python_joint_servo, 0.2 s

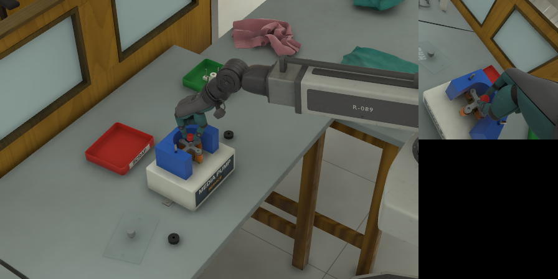R joints -12 84 50 8 -48 -13, 663 164 164, 0 0 -100, 93 37 0, 0, tips 17 34 122, 16 61 122, 7 33 74, -8 29 66, -17 31 59. Torso joints 697. Base. Camera -139 1199 1337, 43 -60 -67, -82 -57 -2
arm.servo_j([-0.206, 1.472, 0.050, 0.141, -0.839, -0.234])
arm.gripper.move(0.000)
arm.move_thumb(0.017, 0.034, 0.122)
arm.move_index(0.016, 0.061, 0.122)
arm.move_middle(0.007, 0.033, 0.074)
arm.move_ring(-0.008, 0.029, 0.066)
arm.move_little(-0.017, 0.031, 0.059)
torso.move(0.697)
base.move(0.000, 0.000, 0.000)

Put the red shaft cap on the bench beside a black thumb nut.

arm.servo_j([-0.206, 1.473, 0.049, 0.141, -0.841, -0.233])
arm.move_thumb(0.017, 0.043, 0.119)
arm.move_index(0.017, 0.056, 0.121)
arm.move_middle(0.007, 0.034, 0.075)
arm.move_ring(-0.008, 0.029, 0.067)
arm.move_little(-0.016, 0.031, 0.062)
